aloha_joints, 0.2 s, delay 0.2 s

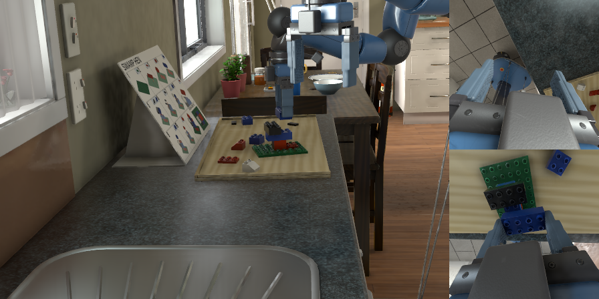R joints 9 9 103 0 -112 9, 480 -278 1012, 0 -1 -100, -31 -95 1, 62. L joints 1 50 65 0 -115 23, 687 222 1175, 0 0 -100, 41 -91 0, 94. Torso joints 837. Base. Camera 1273 1124 1342, -39 -88 -26, -91 42 -6
[0.010, 0.880, 1.126, -0.001, -2.006, 0.409, 1.00, 0.151, 0.163, 1.799, -0.008, -1.955, 0.162, 0.66, 0.837, 0.000, 0.000, 0.000]

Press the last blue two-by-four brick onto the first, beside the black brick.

[0.010, 0.880, 1.127, -0.001, -2.007, 0.410, 1.00, 0.103, 0.179, 1.763, -0.003, -1.939, 0.187, 0.56, 0.837, 0.000, 0.000, 0.000]
